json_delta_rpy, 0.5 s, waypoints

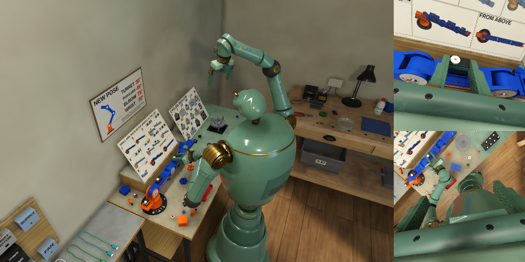R 301 33 718, 19 0 -98, 0 -100 0, 110. L 450 240 165, 78 44 -43, 49 -87 -1, 33. Base. Camera -657 821 1354, 65 -44 -62, -56 -83 -1

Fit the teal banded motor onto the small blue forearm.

{"right": {"position": {"x": 0.1, "y": -0.1, "z": 0.0}}, "left": {"position": {"x": 2.1, "y": -0.3, "z": -10.5}, "rotation": {"roll": -0.1, "pitch": 0.2, "yaw": -0.2}, "grip": 0.01}, "base": {"forward": 0.1, "left": 0.2, "turn_left": 0.0}}
